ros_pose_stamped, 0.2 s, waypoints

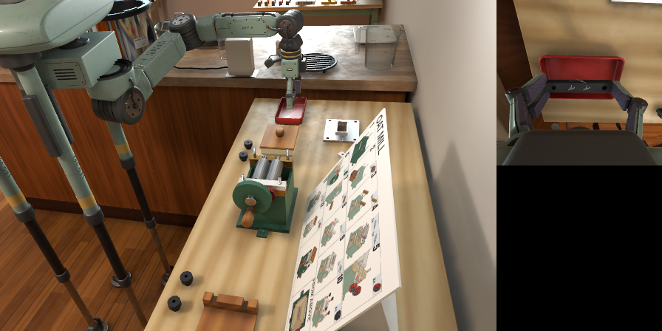R 708 240 55, 0 0 -100, -10 -100 0, 103. Base. Camera 750 -908 645, -15 79 -60, 99 12 -9
pose: {position: {x: 0.7075, y: 0.2398, z: 0.0546}, orientation: {x: 0.999, y: -0.049, z: 0.000, w: 0.002}}
gripper: {position: 0.1031}
base: {forward: 0.0000, left: 0.0000, turn_left: 0.000}

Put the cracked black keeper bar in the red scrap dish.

pose: {position: {x: 0.7039, y: 0.2367, z: 0.0217}, orientation: {x: 0.999, y: -0.048, z: 0.000, w: 0.002}}
gripper: {position: 0.0910}
base: {forward: 0.0001, left: 0.0000, turn_left: 0.000}
